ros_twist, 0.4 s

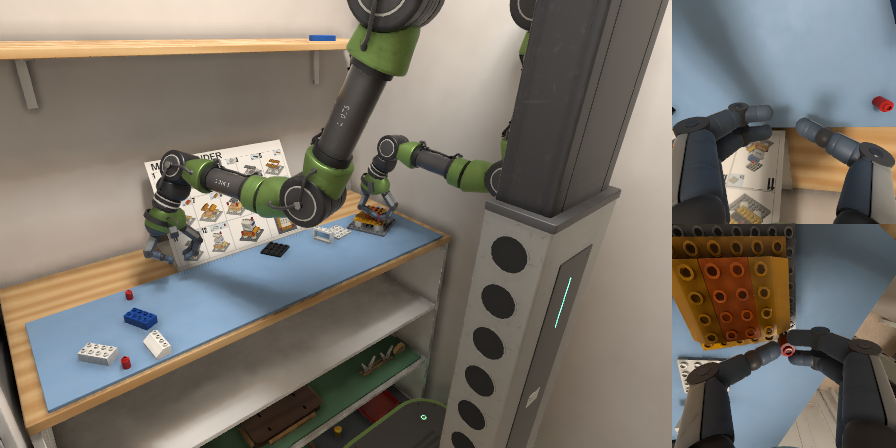R 439 -155 58, -17 -9 -98, -87 -46 19, 5, tips 0 -11 129, 12 11 130, -12 11 130. L 535 441 76, -3 -14 -99, 20 97 -15, 22, tips 0 20 129, 12 -19 130, -12 -19 130. Base. Camera -396 727 626, 69 -58 -44, -63 -77 3

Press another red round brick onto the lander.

right_twist: {linear: {x: 0.000, y: 0.002, z: 0.000}, angular: {x: 0.00, y: 0.00, z: 0.00}}
right_gripper: {position: 0.000}
right_thumb: {thumb_x: 0.000, thumb_y: 0.000, thumb_z: 0.000}
right_index: {index_x: 0.000, index_y: 0.000, index_z: 0.000}
right_middle: {middle_x: 0.000, middle_y: 0.000, middle_z: 0.000}
left_twist: {linear: {x: 0.022, y: 0.220, z: -0.064}, angular: {x: -0.06, y: 0.01, z: 0.21}}
left_gripper: {position: 0.023}
left_thumb: {thumb_x: 0.000, thumb_y: 0.000, thumb_z: 0.000}
left_index: {index_x: 0.000, index_y: 0.000, index_z: 0.000}
left_middle: {middle_x: 0.000, middle_y: 0.000, middle_z: 0.000}
cmd_vel: {linear: {x: 0.000, y: 0.000}, angular: {z: 0.000}}
